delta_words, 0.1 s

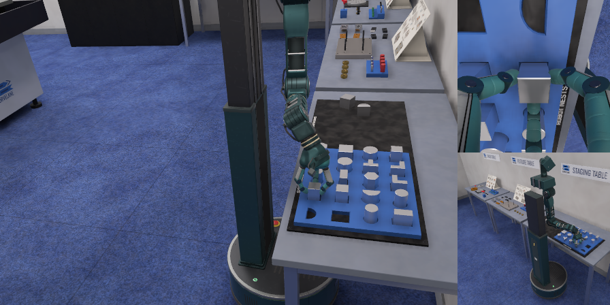R 202 828 1114, 0 100 0, -70 0 72, 37, tips 0 -28 152, 25 14 152, -21 12 151. Base. Camera 1708, -5 51 86, 100 10 0

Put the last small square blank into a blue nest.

R up 4 tipaway 0 close 1t500499500i501500501m499501501 B500500500
